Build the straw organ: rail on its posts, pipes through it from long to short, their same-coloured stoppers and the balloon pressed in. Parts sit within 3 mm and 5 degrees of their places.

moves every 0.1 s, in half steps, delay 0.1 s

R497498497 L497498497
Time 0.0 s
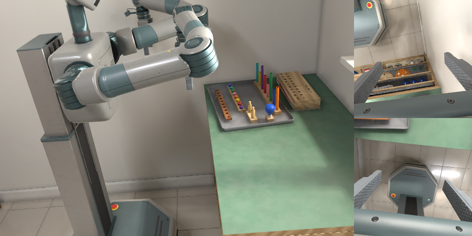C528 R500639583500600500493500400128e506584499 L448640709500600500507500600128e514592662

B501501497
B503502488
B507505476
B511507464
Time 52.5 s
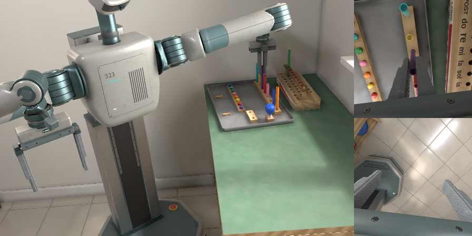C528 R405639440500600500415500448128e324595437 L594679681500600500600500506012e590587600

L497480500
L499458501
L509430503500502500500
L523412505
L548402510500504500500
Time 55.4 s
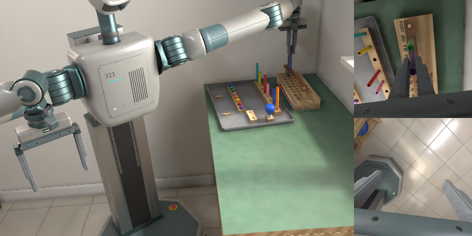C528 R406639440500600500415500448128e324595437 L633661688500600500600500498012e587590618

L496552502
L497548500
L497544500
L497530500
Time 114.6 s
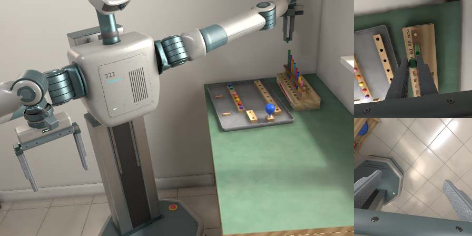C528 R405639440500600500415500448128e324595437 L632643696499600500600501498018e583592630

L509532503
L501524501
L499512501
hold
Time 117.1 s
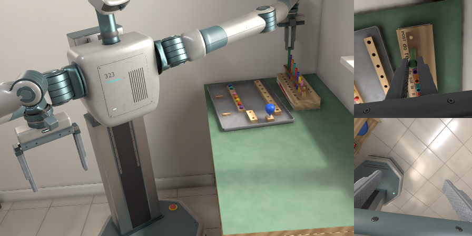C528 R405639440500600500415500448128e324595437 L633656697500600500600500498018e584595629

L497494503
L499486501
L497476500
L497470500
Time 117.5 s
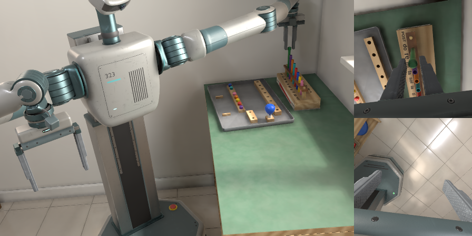C528 R406639440500600500415500448128e324595437 L634654697500600500600500498028e584595629

L497472500
L497480500
hold
hold
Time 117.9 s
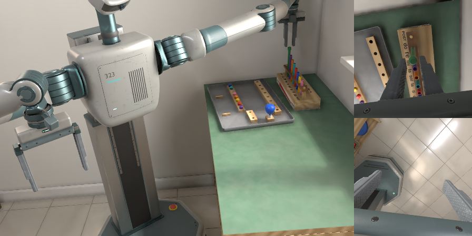C528 R405639440500600500415500448128e324595437 L633651697500600500600500498028e584594629

L497496500500500500472
hold
hold
hold
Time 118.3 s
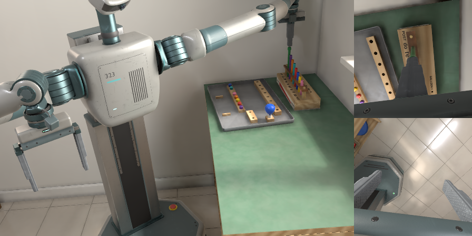C528 R406639440500600500415500448128e324595437 L633651697500600500600500498000e584594629

L499500501
L499508501
L497518503
L496524502
L496524502
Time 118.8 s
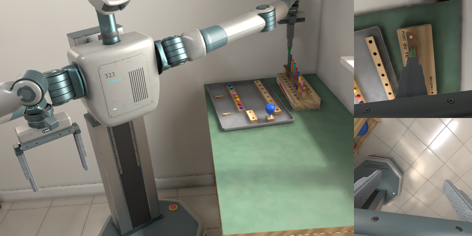C528 R405639440500600500415500448128e324595437 L633653697500600500600500498000e584594629

L499524501
hold
hold
hold
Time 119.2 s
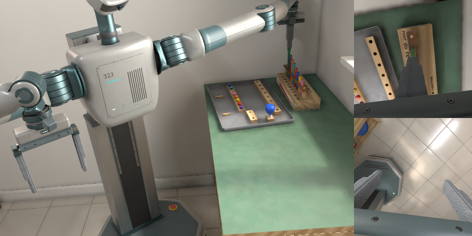C528 R405639439500600500415500448128e324595437 L633653696500600501600500498000e584594629

L502504507
L497486503
L480466489
L456450468500498500500e524480430
L431462444
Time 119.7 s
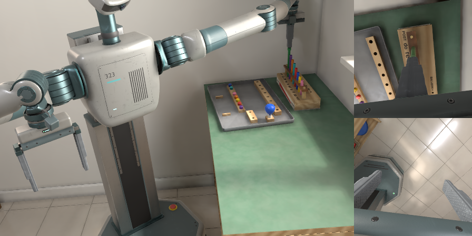C528 R406638440500600500415500448128e324595437 L632651696500600500600500498000e586592624

L415490429500498500536
L405520423500498500500
L401538421500496503500
L398548422
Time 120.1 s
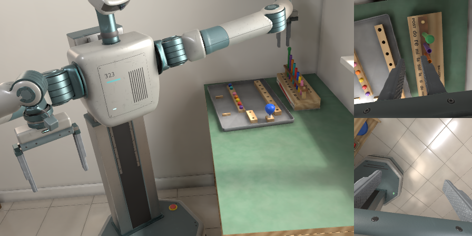C528 R405639440500600500415500448128e324595437 L619649684501600500600499499036e590591602

L398550422
L398550419499498504500
L399548420499498501500e501516408
L399548420499496501500e497514412
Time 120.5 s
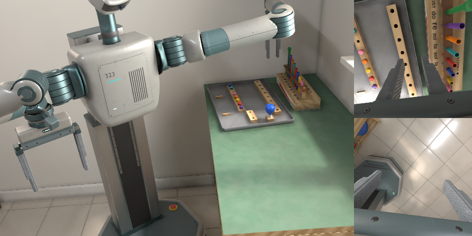C528 R406639440500600500415500448128e324595437 L602658671501600500600499501036e591592585

L401550421e494512418
L401550421e492510424
L401550421500498503500e490512425
L401552421e489512430
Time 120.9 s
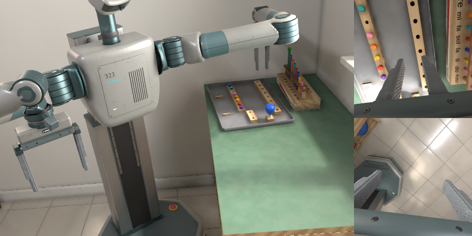C528 R405639440500600500415500448128e324595437 L586667657501600500600499502036e590594572

L402554423500496503500e488514437
L408556428e489518444
L416556435e490518455
L429558445499498501500e493522463
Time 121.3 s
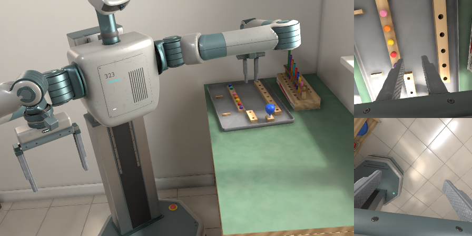C528 R405639440500600500415500448128e324595437 L570676644501600500600499504036e589596562

L440558453499498501500
L455558466
L468560476499498501500
L481556488
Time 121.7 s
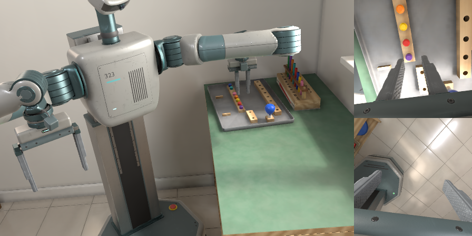C528 R405639440500600500415500448128e324595437 L560687636500600500600500505036e588601559

L491550495
L496534499
hold
L499504501
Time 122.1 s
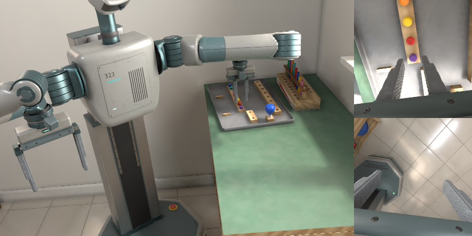C528 R405639440500600500415500448128e324595437 L558695635500600500600500506036e588604560

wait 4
L500500503
hold
hold
L499500501
hold
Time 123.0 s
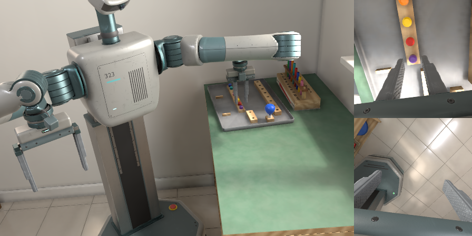C528 R405639440500600500415500448128e324595437 L559695635500600500600500506036e588604560

hold
L499514501
L499528501
L499538501
L499536501
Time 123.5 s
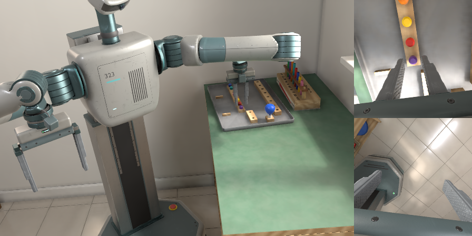C528 R405639440500600500415500448128e324595437 L558699635500600500600500506036e589606561

L499526501
hold
hold
L500498500500500500464
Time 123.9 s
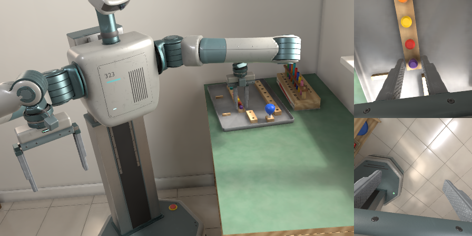C528 R405639440500600500415500448128e324595437 L558702635500600500600500506036e589608562

hold
hold
L499500501
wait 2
L499482501
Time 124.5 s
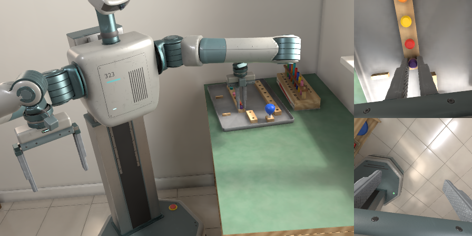C528 R405639440500600500415500448128e324595437 L558702635500600500600500506018e589608561

L502462504
L513436512
L531418523500502500500
L551410539
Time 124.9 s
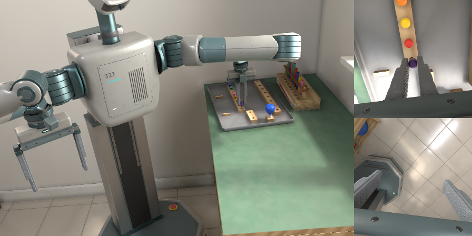C528 R405639440500600500415500448128e324595437 L561693636500600500600500506018e588603560

L571412553
L583420564500502500500
L590426568
L594432569499504499500
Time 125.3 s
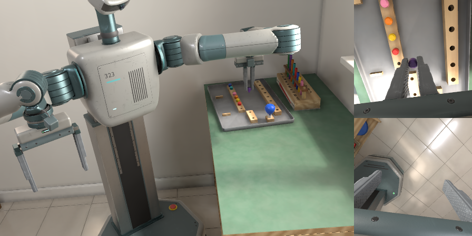C528 R405639440500600500415500448128e324595437 L574679646499600500600501504018e589598565

L596436570
L597438571500504497500
L596438573
L597438571501504499500
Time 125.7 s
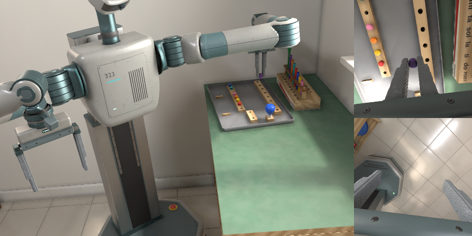C528 R405639440500600500415500448128e324595437 L591669658499600499600501502018e591594574

L596438570
L596438570
L596438570500502497500
L596440573
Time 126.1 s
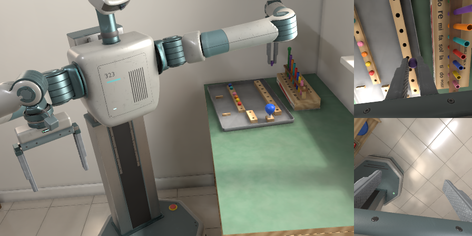C528 R406639440500600500415500448128e324595437 L607658670498600500600502501018e591592588

L596442570501504496500
L593448567
L586454561
L571468553500502497500
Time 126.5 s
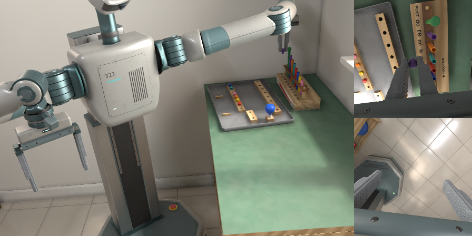C528 R406639440500600500415500448128e324595437 L624649681498600500600502499018e590590605

L558480543
L544496532
L531510523
L516524512
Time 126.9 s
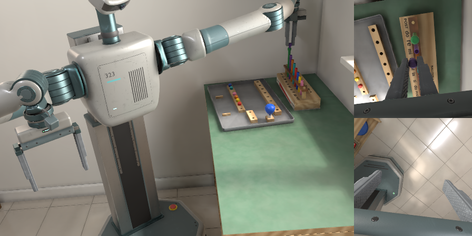C528 R406639440500600500415500448128e324595437 L632648688499600500600501498018e587591617

L506532505
L501524501
L499512501
hold
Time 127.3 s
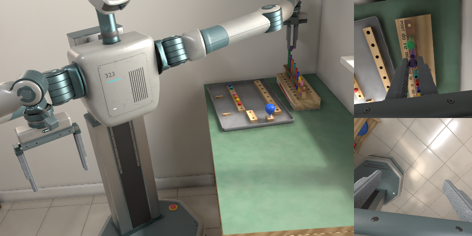C528 R406639440500600500415500448128e324595437 L634652688500600500600500498018e587592618

hold
hold
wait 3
L496496499
hold
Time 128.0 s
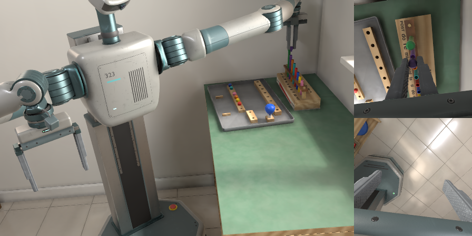C528 R406639440500600500415500448128e324595437 L633652688500600500600500498018e587592618

hold
L497496500
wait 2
L497506503
L497516503
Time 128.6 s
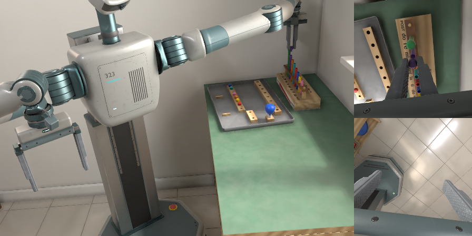C528 R406639440500600500415500448128e324595437 L633652688500600500600500498018e588592618

L497522503
L499522501
L499520501
L497520500
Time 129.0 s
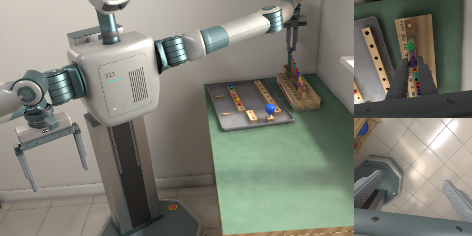C528 R406639440500600500415500448128e324595437 L633656688500600500600500498018e588594618

L497520500
L497518500
L497512500
hold
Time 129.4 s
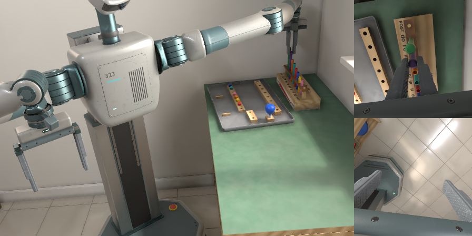C528 R406639440500600500415500448128e324595437 L633660688500600500600500498018e588595617

hold
hold
hold
L499498501500502500510
L499496501
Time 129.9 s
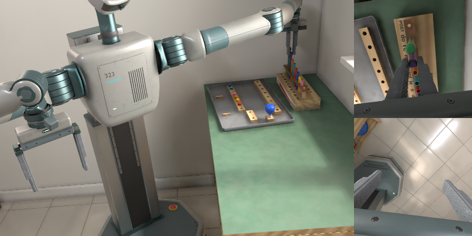C528 R405639440500600500415500448128e324595437 L633660688500600500600500498018e588595617

L499488501e500502500
L497478503e499502499
L496470502
L496472502
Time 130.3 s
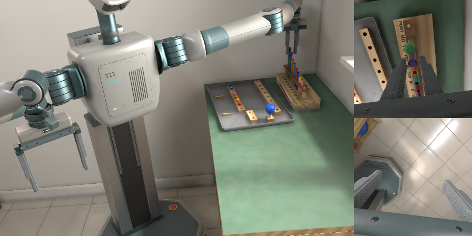C528 R406639440500600500415500448128e324595437 L633658688500600500600500497028e588595617

L497480500
hold
hold
L499496501499500499472
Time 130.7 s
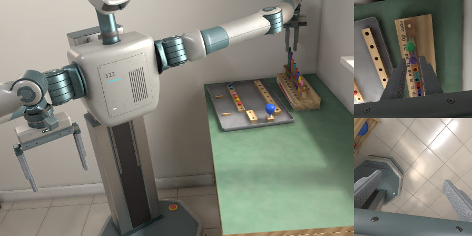C528 R406639440500600500415500448128e324595437 L633655688499600500600501497028e588594618

hold
hold
L497498500
L497500500
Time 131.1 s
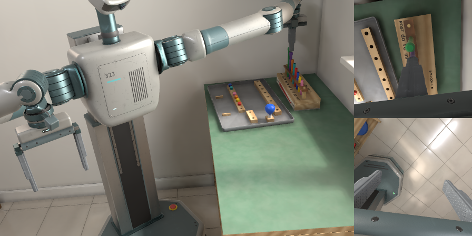C528 R406639440500600500415500448128e324595437 L633655688500600499600500497000e588594618

L497508500
L497516500
L497524500
L497524500
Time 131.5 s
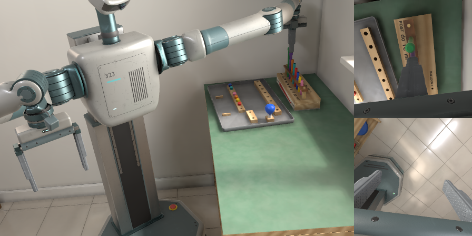C528 R405639440500600500415500448128e324595437 L633657688500600500600500497000e588595618

L499524501
L500522503
hold
hold
L503504506
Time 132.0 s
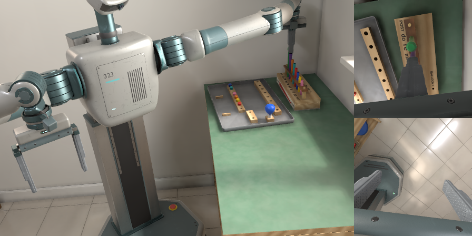C528 R405639439500600500415500448128e324595437 L633657688500600500600500497000e588595617

L497486503
L472468495500498500500
L439456484
L404470471500496500500
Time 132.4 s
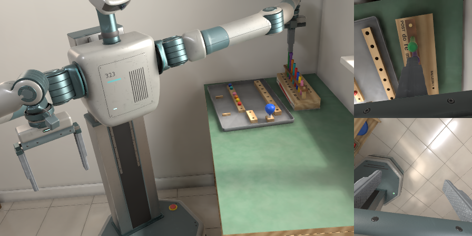C528 R406638440500600500415500448128e324595437 L630654688500600500600500498000e589593613

L381500463500496500536
L373530461
L371548462500496503500
L373554464e508516436
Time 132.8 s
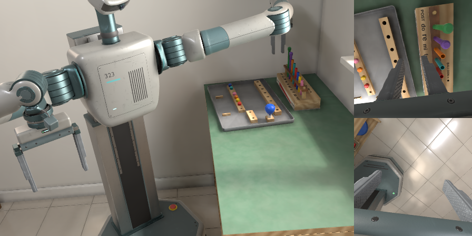C528 R405639440500600500415500448128e324595437 L610656681501600500600499500036e591591599

L373556464e505516447
L374556462500496503500
L374556462
L374558462500496503500
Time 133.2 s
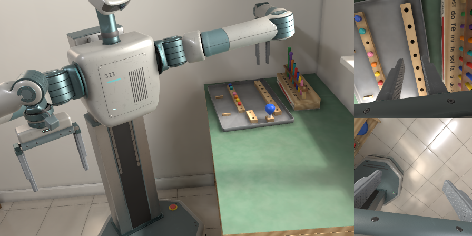C528 R405639440500600500415500448128e324595437 L589666675501600500600499502036e592593591

L376560463
L383562467497496503500
L391564470
L406564475
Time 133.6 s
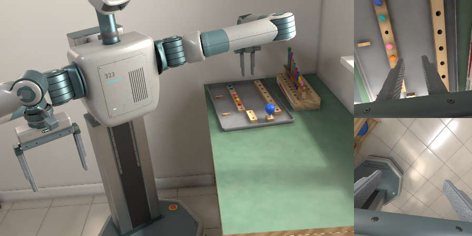C528 R405639440500600500415500448128e324595437 L569677669501600500600499504036e592594590

L421564479500498503500
L441564484
L459562489501498501500
L476558494
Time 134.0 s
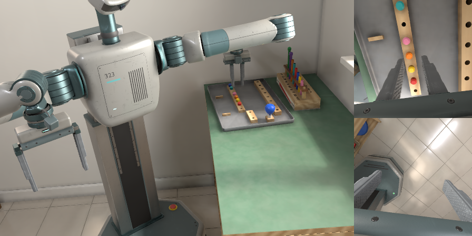C528 R405639440500600500415500448128e324595437 L558688665500600500600500505036e592596593

L489550498
L497532500
L499514501
hold
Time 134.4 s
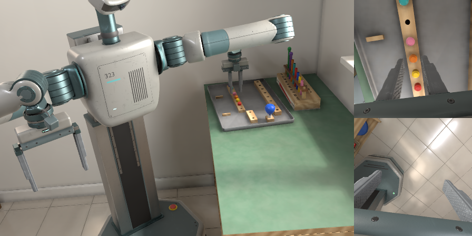C528 R405639440500600500415500448128e324595437 L557695665500600500600500505036e592598594

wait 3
L499500501
hold
hold
L499514501
L499528501
L499538501
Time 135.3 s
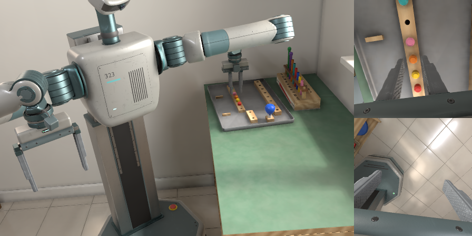C528 R405639440500600500415500448128e324595437 L557697665500600500600500505036e592598595

L499538501
L499526501
hold
hold
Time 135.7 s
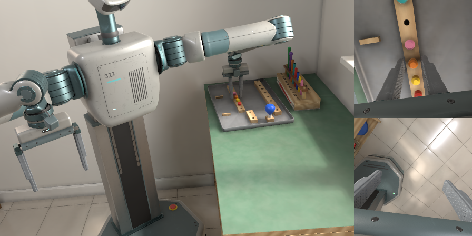C528 R405639440500600500415500448128e324595437 L557702665500600500600500505036e592599597

L499500501500500500464
hold
hold
hold
